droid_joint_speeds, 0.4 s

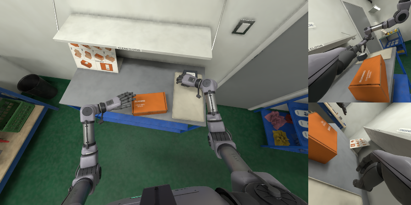R joints 20 20 84 68 -62 -72, 612 -269 140, 44 21 -88, 44 80 41, 25, tips 15 27 124, 22 67 125, 5 68 125, -13 68 122, -33 69 109. L joints 7 17 104 80 -80 -53, 466 145 165, 5 -53 -84, -37 78 -51, 30, tips 55 -104 75, 30 -143 96, 5 -154 102, -20 -144 97, -44 -120 89. Torso joints 595. Base. Head -8 69. Camera 215 -8 833, 36 -5 -93, -14 -99 0

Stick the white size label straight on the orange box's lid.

[-0.47, 0.31, 0.09, 0.90, 0.99, -0.19, 0.74, 0.000, 0.000, 0.000, 0.000, 0.000, 0.000, 0.000, 0.000, 0.000, 0.000, 0.000, 0.000, 0.000, 0.000, 0.000, 0.00, 0.00, 0.00, 0.00, 0.00, 0.00, 0.69, 0.000, 0.000, 0.000, 0.000, 0.000, 0.000, 0.000, 0.000, 0.000, 0.000, 0.000, 0.000, 0.000, 0.000, 0.000, 0.000, 0.000, 0.000, 0.000, 0.00, 0.00]
